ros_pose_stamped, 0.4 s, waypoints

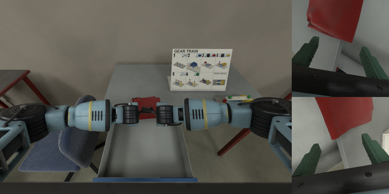R 532 -75 880, 62 1 -79, 79 0 62, 78. L 530 63 880, 61 0 -79, -79 0 -61, 78. Base. Head 0 45. Camera 115 0 1429, 71 0 -71, 0 -100 0
right_pose: {position: {x: 0.5319, y: -0.0745, z: 0.8797}, orientation: {x: 0.668, y: 0.668, z: 0.233, w: 0.229}}
right_gripper: {position: 0.0776}
left_pose: {position: {x: 0.5302, y: 0.0627, z: 0.8797}, orientation: {x: -0.669, y: 0.669, z: -0.228, w: 0.230}}
left_gripper: {position: 0.0777}
base: {forward: 0.0000, left: 0.0000, turn_left: 0.000}
head: {pan: 0.001, tilt: 0.787}

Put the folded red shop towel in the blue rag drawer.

right_pose: {position: {x: 0.5788, y: -0.0728, z: 0.8174}, orientation: {x: 0.668, y: 0.669, z: 0.232, w: 0.229}}
right_gripper: {position: 0.0836}
left_pose: {position: {x: 0.5763, y: 0.0646, z: 0.8164}, orientation: {x: -0.666, y: 0.672, z: -0.229, w: 0.227}}
left_gripper: {position: 0.0836}
